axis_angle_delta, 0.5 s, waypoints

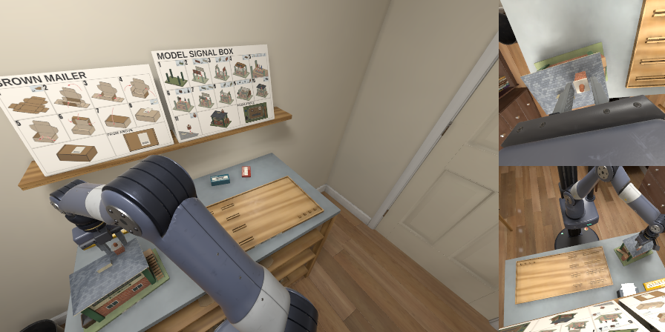R 493 324 193, -1 0 -100, 19 -98 0, 34. Base. Camera 16 112 755, 68 -39 -62, -50 -87 0

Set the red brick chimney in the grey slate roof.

position: -1.6 0.0 6.8; rotation: 0.35 0.92 0.16 0.1; gripper: 7.0
base: 0.0 0.0 0.0
